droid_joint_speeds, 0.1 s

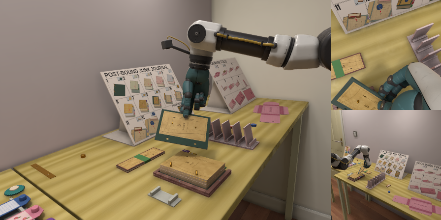R joints 40 4 66 5 -95 78, 592 -231 915, 3 62 -78, 26 -76 -60, 0, tips 15 42 123, 25 53 125, 6 54 125, -10 42 56, -22 41 51. Torso joints 425. Base. Camera 437 377 1092, 33 -91 -25, -94 -32 -5

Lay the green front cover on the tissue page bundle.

[-0.24, 0.04, 0.27, 0.32, -0.17, 0.68, 1.00, 0.000, 0.000, 0.000, 0.000, 0.000, 0.000, 0.000, 0.000, 0.000, 0.000, 0.000, 0.000, 0.000, 0.000, 0.000, 0.000, 0.000, 0.000, 0.00]
